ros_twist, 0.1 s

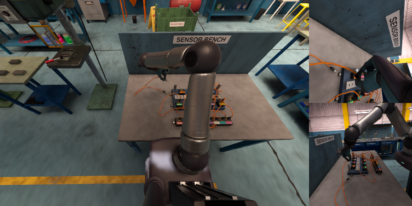R 585 81 210, -22 -35 -91, 85 -53 0, 4, tips 15 33 124, 16 59 125, 7 45 64, -11 42 57, -22 42 52. Base. Head 0 57. Camera 12 154 763, 54 0 -84, 0 -100 0

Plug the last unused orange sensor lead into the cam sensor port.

twist: {linear: {x: 0.000, y: 0.000, z: 0.000}, angular: {x: 0.00, y: 0.00, z: 0.00}}
gripper: {position: 0.000}
thumb: {thumb_x: 0.014, thumb_y: -0.002, thumb_z: 0.006}
index: {index_x: -0.006, index_y: 0.010, index_z: 0.008}
middle: {middle_x: 0.000, middle_y: 0.000, middle_z: 0.000}
ring: {ring_x: 0.000, ring_y: 0.000, ring_z: 0.000}
little: {little_x: 0.000, little_y: 0.000, little_z: 0.000}
cmd_vel: {linear: {x: 0.000, y: 0.000}, angular: {z: 0.00}}
head: {pan: 0.00, tilt: 0.00}
